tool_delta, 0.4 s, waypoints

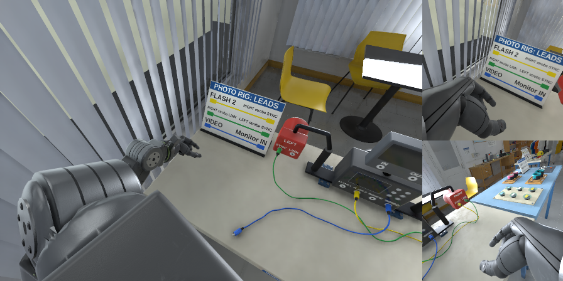R 476 507 -106, 1 63 78, 97 17 -15, 16, tips 12 20 105, 13 60 105, 5 37 62, -8 33 56, -18 33 49. L -47 508 395, 77 64 4, 19 -17 -97, 16, tips 13 -20 105, 13 -60 106, 5 -36 62, -8 -34 56, -18 -33 50. Base. Head 44 49. Camera 688, 0 75 66, 100 0 0

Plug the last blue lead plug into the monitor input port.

R518407585535494465499t500500500i500500500m500500500r500500500l499500499 L500500500500500500499i500500500m500500500l500500500 B500500500
